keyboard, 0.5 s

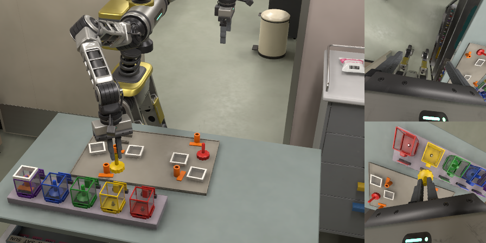R -206 942 1218, 4 100 -9, -93 1 -37, 11. L 168 816 1828, 0 100 0, -24 0 -97, 110. Base. Camera 1123, 0 56 83, 100 0 0

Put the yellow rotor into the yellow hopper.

R> a12 f2 s52 e18 x2
